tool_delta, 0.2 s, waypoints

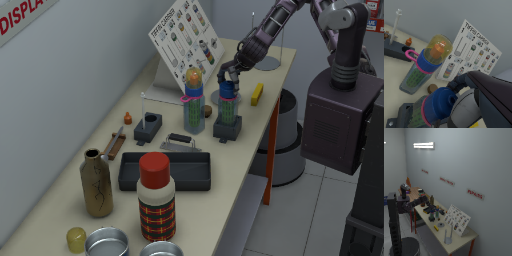R 105 1002 1554, 0 100 0, -56 0 83, 51, tips 13 7 105, 20 71 105, 5 71 105, -8 35 47, -18 35 43. Base. Camera 2030, -1 60 80, 100 1 0

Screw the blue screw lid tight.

R500499499500500499486t501507500i500496500m500497500r500501500l500500500 B500500500
